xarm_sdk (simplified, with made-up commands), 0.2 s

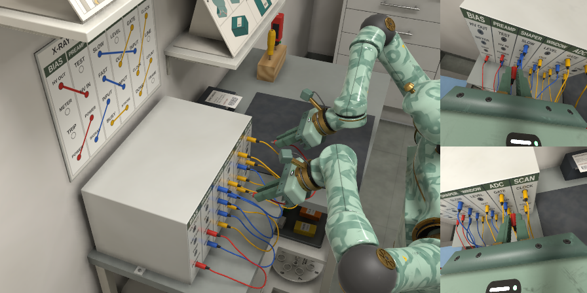R 519 -27 1069, 76 0 -65, 0 -100 0, 12. L 523 177 1067, 77 1 -64, 1 -100 -1, 12. Base. Camera 371 968 1891, 23 -73 -65, -95 -31 0
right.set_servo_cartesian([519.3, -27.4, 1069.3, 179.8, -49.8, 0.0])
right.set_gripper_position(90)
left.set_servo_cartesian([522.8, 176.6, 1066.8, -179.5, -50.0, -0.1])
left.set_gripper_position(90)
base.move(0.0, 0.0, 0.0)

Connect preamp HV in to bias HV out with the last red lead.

right.set_servo_cartesian([518.9, -29.0, 1069.4, 180.0, -49.8, -0.1])
right.set_gripper_position(0)
left.set_servo_cartesian([522.4, 175.4, 1067.1, -179.3, -50.1, -0.2])
left.set_gripper_position(0)
base.move(-1.6, 41.7, 1.8)
